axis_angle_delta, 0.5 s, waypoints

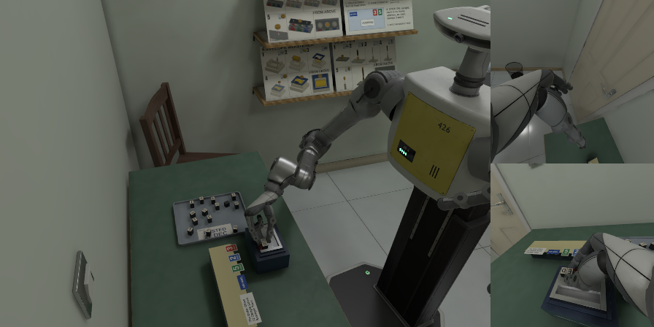R 555 -100 98, 12 70 -71, 99 -17 0, 4, tips 16 36 134, 17 64 135, 7 49 68, -11 47 60. L 501 379 583, 68 -32 -66, -19 -94 27, 104, tips 9 10 133, 25 -112 135, 6 -113 135, -11 -113 131. Base. Camera 888 542 939, -31 -73 -61, -92 39 0

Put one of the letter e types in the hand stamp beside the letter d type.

right position: 0.0 0.0 0.0; rotation: 0.74 0.48 -0.47 0.1; gripper: 0.5; thumb: 0.0 -0.1 0.0; index: 0.0 0.1 0.0; middle: 0.0 -0.1 0.0; ring: 0.0 -0.1 0.0
left position: 0.0 0.0 0.0; rotation: 0.97 0.26 0.02 0.1
base: 0.0 0.0 0.0
